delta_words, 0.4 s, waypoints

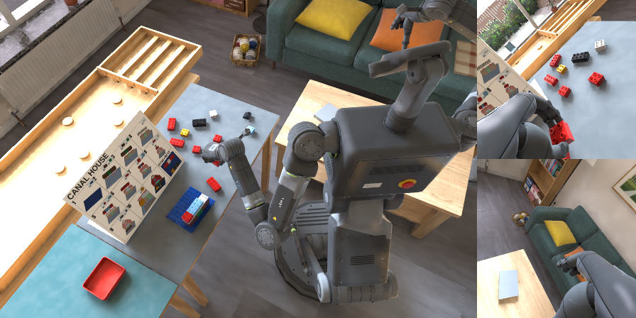R 547 786 991, 0 100 0, -5 0 100, 96, tips 15 -12 123, 21 106 124, 4 106 125, -13 107 122, -28 104 102. L -130 1103 682, 0 100 1, 77 0 -63, 25, tips 15 -27 124, 23 -68 125, 6 -68 125, -10 -41 57, -22 -41 52. Base. Camera 1207, -3 85 53, 100 4 0

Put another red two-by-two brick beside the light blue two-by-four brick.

R right 0 tipaway 0 L left 41 up 3 near 100 tipnear 1 ccw 5 close 15t503471489i499516495m499516494r500500500l500499499 B500500500
